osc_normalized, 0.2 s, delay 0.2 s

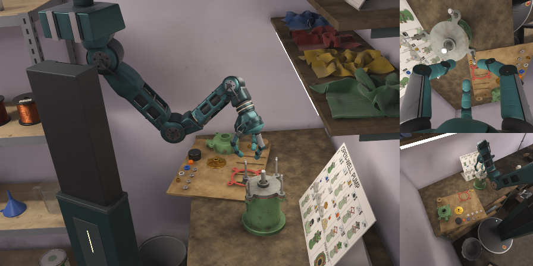R 233 -440 275, 3 -1 -100, 44 90 1, 49, tips 0 -33 152, 29 16 153, -28 16 152. Base. Camera -928 -946 1041, 75 46 -47, 48 -87 -8

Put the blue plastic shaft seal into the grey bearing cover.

[0.092, 0.208, -0.048, -0.007, 0.005, 0.221, 0.34, 0.000, 0.000, 0.000, 0.000, 0.000, 0.000, 0.000, 0.000, 0.000, 0.000, 0.000, 0.000]
